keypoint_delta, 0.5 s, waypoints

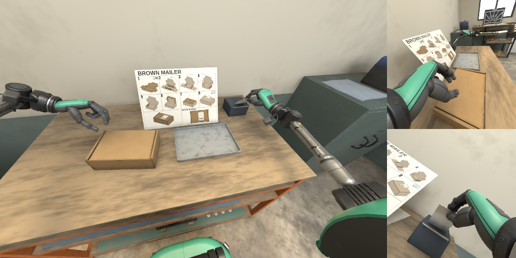R 304 357 603, -37 55 75, -25 -84 49, 0, tips 16 42 123, 23 52 124, 7 50 125, -10 42 56, -22 42 51. L -346 344 363, 55 79 -27, -71 26 -66, 25, tips 15 -27 125, 24 -67 126, 7 -67 125, -10 -41 66, -21 -39 59. Base. Head -12 37. Camera 508, 2 70 71, 100 -3 0

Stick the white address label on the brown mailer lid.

R465401437488497496488497495t501527486i497488495m498485491r500501500l501500500 L497498492480513504490512507t500500500l500500500 B500500500
